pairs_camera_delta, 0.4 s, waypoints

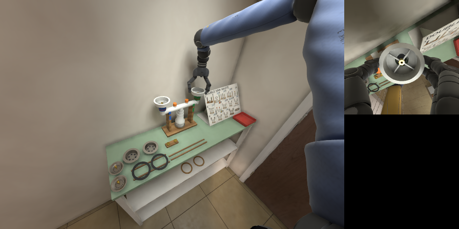R 199 -185 881, 0 78 62, 100 4 -5, 98, tips 0 -63 177, 15 58 178, -15 58 178. Base. Head -8 38. Camera 718, 0 -78 -62

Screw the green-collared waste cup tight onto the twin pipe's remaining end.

position x=+0 y=-1 z=+1 rotation rx=-0.3 ry=+36.7 rz=+29.3 grip=-18 thumb thumb_x=+0 thumb_y=+17 thumb_z=-1 index index_x=+0 index_y=-15 index_z=-1 middle middle_x=+0 middle_y=-16 middle_z=-1 | head pan=+0.1 tilt=+0.0
